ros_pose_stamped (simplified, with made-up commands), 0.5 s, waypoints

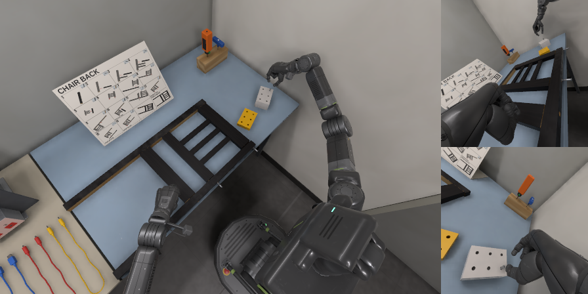R 582 -581 118, 3 4 -100, 100 2 3, 11, tips 15 29 124, 16 65 126, 7 43 74, -10 41 66, -22 39 60. L 490 132 76, 15 -31 -94, -62 71 -33, 0, tips 21 -44 80, 18 -48 124, 6 -44 75, -10 -41 66, -22 -39 60. Base. Camera 276 184 930, 26 -34 -90, -71 -70 7
right_pose: {position: {x: 0.5825, y: -0.5807, z: 0.1176}, orientation: {x: -0.701, y: -0.713, z: -0.025, w: 0.002}}
right_gripper: {position: 0.0106}
right_thumb: {thumb_x: 0.0154, thumb_y: 0.0286, thumb_z: 0.1241}
right_index: {index_x: 0.0155, index_y: 0.0651, index_z: 0.1255}
right_middle: {middle_x: 0.0066, middle_y: 0.0432, middle_z: 0.0741}
right_ring: {ring_x: -0.0097, ring_y: 0.0406, ring_z: 0.0664}
right_little: {little_x: -0.0216, little_y: 0.0386, little_z: 0.0599}
left_pose: {position: {x: 0.4898, y: 0.1324, z: 0.0755}, orientation: {x: -0.337, y: 0.925, z: -0.174, w: 0.016}}
left_gripper: {position: 0.0000}
left_thumb: {thumb_x: 0.0213, thumb_y: -0.0442, thumb_z: 0.0802}
left_index: {index_x: 0.0176, index_y: -0.0476, index_z: 0.1245}
left_middle: {middle_x: 0.0058, middle_y: -0.0437, middle_z: 0.0748}
left_ring: {ring_x: -0.0098, ring_y: -0.0405, ring_z: 0.0661}
left_little: {little_x: -0.0221, little_y: -0.0388, little_z: 0.0601}
base: {forward: 0.0000, left: 0.0000, turn_left: 0.000}

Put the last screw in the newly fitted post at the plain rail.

right_pose: {position: {x: 0.5811, y: -0.5874, z: 0.1148}, orientation: {x: -0.704, y: -0.710, z: -0.004, w: -0.003}}
right_index: {index_x: 0.0158, index_y: 0.0661, index_z: 0.1254}
right_middle: {middle_x: 0.0066, middle_y: 0.0432, middle_z: 0.0735}
right_ring: {ring_x: -0.0097, ring_y: 0.0407, ring_z: 0.0664}
right_little: {little_x: -0.0215, little_y: 0.0386, little_z: 0.0600}
left_pose: {position: {x: 0.4902, y: 0.1333, z: 0.0754}, orientation: {x: -0.341, y: 0.924, z: -0.173, w: 0.015}}
left_thumb: {thumb_x: 0.0208, thumb_y: -0.0437, thumb_z: 0.0809}
left_index: {index_x: 0.0176, index_y: -0.0475, index_z: 0.1248}
left_middle: {middle_x: 0.0058, middle_y: -0.0437, middle_z: 0.0747}
left_ring: {ring_x: -0.0098, ring_y: -0.0405, ring_z: 0.0660}
left_little: {little_x: -0.0227, little_y: -0.0390, little_z: 0.0605}
base: {forward: -0.0006, left: -0.0007, turn_left: 0.000}
